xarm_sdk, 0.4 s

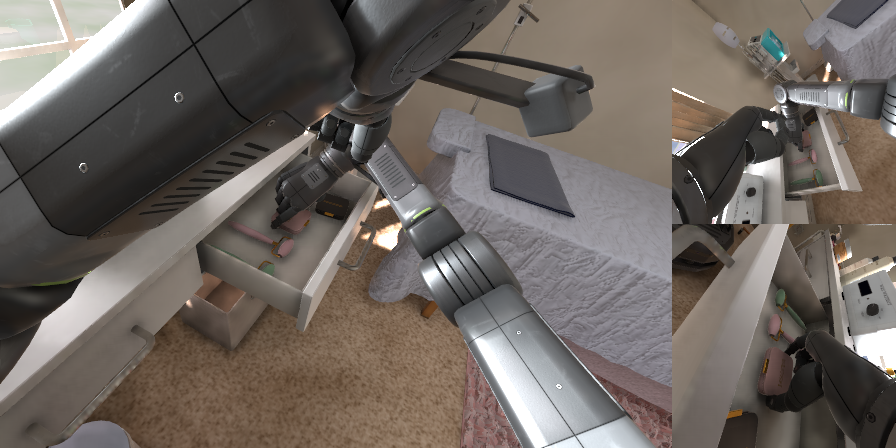R 747 -194 18, 33 20 -92, -49 87 1, 46, tips 15 4 124, 15 88 126, 6 44 68, -10 40 60, -21 40 54. L 564 -179 264, 19 3 -98, -83 55 -14, 0, tips 33 -78 95, 28 -106 124, 6 -40 64, -10 -37 59, -22 -37 55. Head -24 18. Camera 321 -40 446, 62 -39 -68, -36 -91 19
right.set_servo_cartesian([747.5, -194.4, 18.4, 179.3, 22.9, -151.0])
right.set_gripper_position(410)
right.move_thumb(14.9, 4.3, 124.4)
right.move_index(14.7, 87.6, 125.7)
right.move_middle(6.0, 43.7, 67.6)
right.move_ring(-9.6, 39.9, 59.9)
right.move_little(-21.2, 39.7, 54.2)
left.set_servo_cartesian([563.6, -178.5, 264.3, -172.1, 7.5, -122.5])
left.set_gripper_position(0)
left.move_thumb(32.9, -78.0, 94.6)
left.move_index(28.0, -105.8, 124.2)
left.move_middle(5.7, -40.3, 63.8)
left.move_ring(-9.9, -37.4, 58.7)
left.move_little(-21.9, -37.3, 54.6)
head.move(-24.2, 18.5)

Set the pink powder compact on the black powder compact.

right.set_servo_cartesian([740.0, -201.6, 38.6, 179.2, 23.0, -151.1])
right.set_gripper_position(278)
right.move_thumb(14.1, 15.3, 124.4)
right.move_index(15.4, 76.9, 125.7)
right.move_middle(6.0, 43.7, 64.1)
right.move_ring(-9.5, 40.8, 57.4)
right.move_little(-21.0, 40.2, 52.3)
left.set_servo_cartesian([562.4, -178.8, 265.4, -172.0, 7.5, -122.5])
left.move_thumb(33.2, -77.9, 94.7)
left.move_index(28.5, -109.9, 121.7)
left.move_middle(5.7, -39.9, 64.6)
left.move_ring(-9.9, -37.5, 59.1)
left.move_little(-21.8, -37.0, 54.7)
